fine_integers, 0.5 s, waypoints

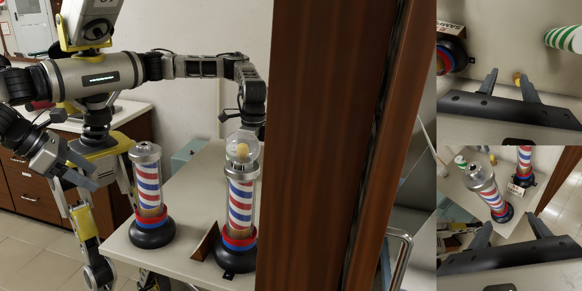R 445 -189 1037, 24 66 -71, 94 -34 1, 76. L 519 242 952, 0 -1 -100, -43 90 -1, 48. Base. Camera 1098 -396 1399, -68 60 -42, 66 75 0
44546,-18893,103653,-20937,-14720,-8714,7569,51876,24212,95234,6876,-30607,110,4763,0,0,0

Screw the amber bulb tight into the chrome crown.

44553,-18891,103651,-20935,-14722,-8712,7569,56168,32395,87952,12209,-28944,100,4763,-3,4,1
